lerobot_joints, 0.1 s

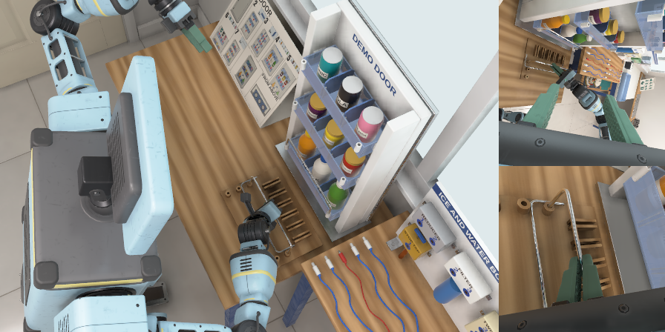R joints 79 13 -93 89 36 -37 -24, 485 125 77, 37 63 -68, 75 23 62, 5. L joints 106 107 -53 117 136 -73 44, 342 411 513, 53 -60 -60, 18 -61 77, 59. Torso joints 461. Base. Camera 253 -499 1712, 11 42 -90, 98 -18 4
{"right_j1.pos": 78.6, "right_j2.pos": 12.8, "right_j3.pos": -93.1, "right_j4.pos": 88.6, "right_j5.pos": 35.6, "right_j6.pos": -37.2, "right_j7.pos": -24.4, "right_grip.pos": 4, "left_j1.pos": 105.9, "left_j2.pos": 107.2, "left_j3.pos": -52.7, "left_j4.pos": 117.3, "left_j5.pos": 135.6, "left_j6.pos": -73.2, "left_j7.pos": 43.9, "left_grip.pos": 54, "t1.pos": 460.8, "forward.pos": 0.0, "left.pos": 0.0, "turn_left.pos": 0.0}

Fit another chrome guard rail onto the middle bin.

{"right_j1.pos": 81.6, "right_j2.pos": 13.6, "right_j3.pos": -92.4, "right_j4.pos": 92.1, "right_j5.pos": 38.1, "right_j6.pos": -40.2, "right_j7.pos": -23.8, "right_grip.pos": 0, "left_j1.pos": 105.9, "left_j2.pos": 107.2, "left_j3.pos": -52.7, "left_j4.pos": 117.3, "left_j5.pos": 135.6, "left_j6.pos": -73.2, "left_j7.pos": 43.9, "left_grip.pos": 54, "t1.pos": 461.0, "forward.pos": -0.1, "left.pos": 0.1, "turn_left.pos": 0.0}
